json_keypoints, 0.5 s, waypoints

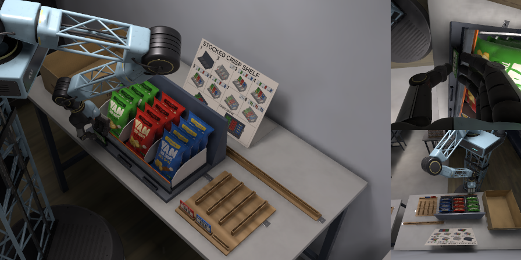R 234 221 52, 22 23 -95, 62 72 31, 13, tips 0 -20 176, 30 17 178, 0 17 178, -30 17 178. Base. Camera 718 -1113 1472, -5 69 -72, 100 7 0
{"arm": {"points": [208.4, 193.9, 166.0, 223.9, 209.0, 46.8, 244.6, 233.2, 57.3], "thumb": [0.0, -19.9, 176.0], "index": [30.3, 17.4, 178.2], "middle": [0.0, 16.9, 178.2], "ring": [-30.3, 17.1, 177.9]}, "base": [0.0, 0.0, 0.000]}

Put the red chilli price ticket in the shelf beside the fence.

{"arm": {"points": [250.1, 170.4, 212.2, 261.5, 180.7, 91.5, 286.4, 209.7, 102.9], "thumb": [0.0, -22.7, 176.0], "index": [30.3, 19.9, 178.2], "middle": [0.0, 20.9, 178.2], "ring": [-30.3, 19.6, 177.9]}}
